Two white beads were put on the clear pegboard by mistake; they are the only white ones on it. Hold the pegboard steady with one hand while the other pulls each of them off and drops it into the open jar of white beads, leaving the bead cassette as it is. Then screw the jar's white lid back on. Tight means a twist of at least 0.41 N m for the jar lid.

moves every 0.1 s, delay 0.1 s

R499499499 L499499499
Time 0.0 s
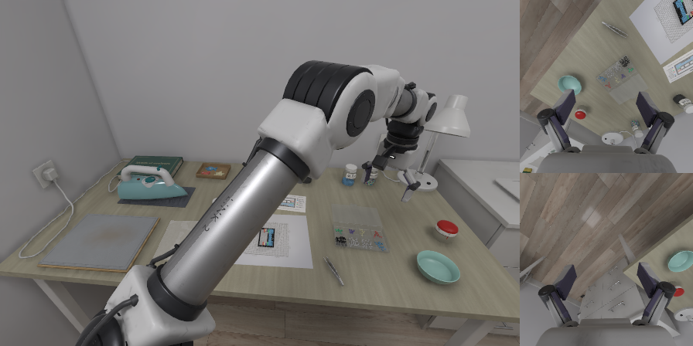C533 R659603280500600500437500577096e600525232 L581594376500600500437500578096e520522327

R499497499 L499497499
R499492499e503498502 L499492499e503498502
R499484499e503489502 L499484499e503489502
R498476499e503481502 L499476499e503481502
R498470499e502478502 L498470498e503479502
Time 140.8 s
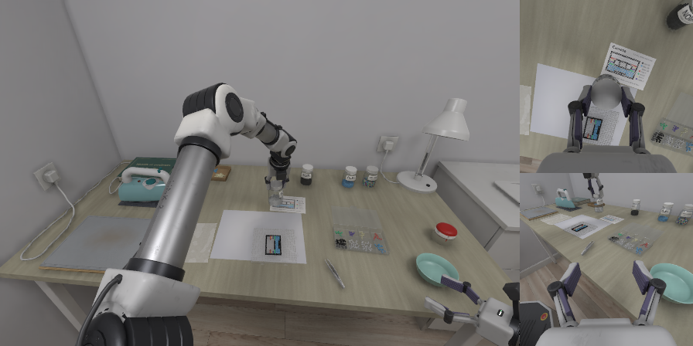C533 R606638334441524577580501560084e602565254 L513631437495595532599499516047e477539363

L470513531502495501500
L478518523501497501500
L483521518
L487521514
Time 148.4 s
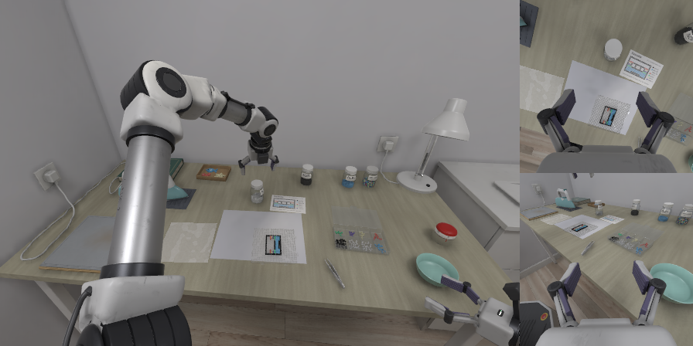C533 R606638334441524577580501560084e602565254 L498612430493594533597499523096e454528358

hold
hold
hold
hold
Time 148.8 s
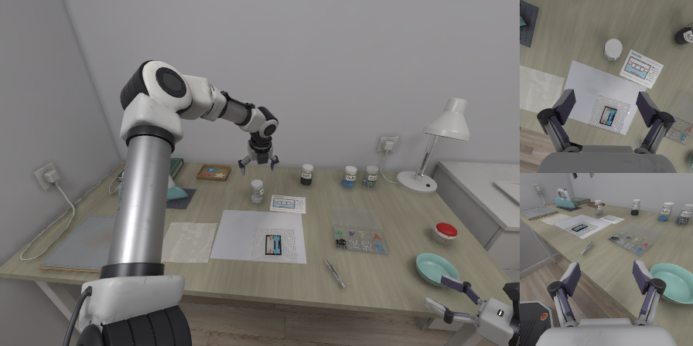C533 R606638334441524577580501560084e602565254 L498612430493594533597499523096e454528358

hold
hold
hold
hold
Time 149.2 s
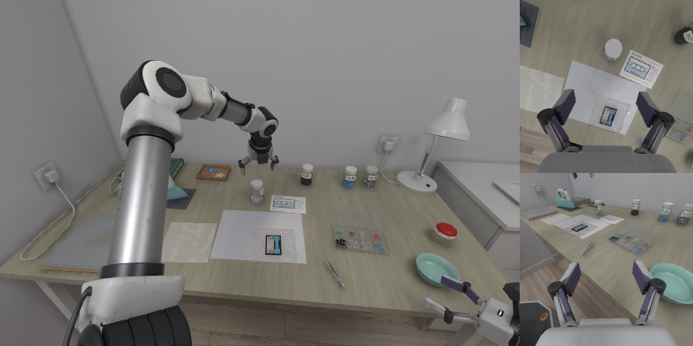C533 R606638334441524577580501560084e602565254 L498612430493594533597499523096e454528358

done
